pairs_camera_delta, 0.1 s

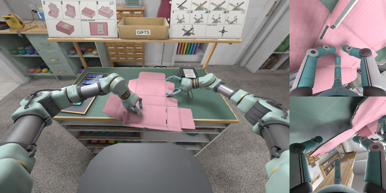R 167 -61 732, -84 10 54, -54 -19 -82, 88, tips 0 -52 146, 45 26 147, -45 26 146. L -36 84 650, 41 60 69, 47 -78 41, 25, tips 0 23 147, 13 -8 142, -20 -11 146. Base. Head 0 46. Camera 544, 0 -69 -72

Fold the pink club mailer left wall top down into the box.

R: position x=-1 y=+0 z=+2 rotation rx=-0.1 ry=+0.0 rz=+0.0 grip=+1 thumb thumb_x=+0 thumb_y=+0 thumb_z=+0 index index_x=+0 index_y=+0 index_z=+0 middle middle_x=+0 middle_y=+0 middle_z=+0 | L: position x=-2 y=+14 z=+11 rotation rx=-0.8 ry=+0.1 rz=-0.2 grip=+34 thumb thumb_x=+0 thumb_y=+0 thumb_z=+0 index index_x=+45 index_y=-25 index_z=+7 middle middle_x=+0 middle_y=+0 middle_z=+0
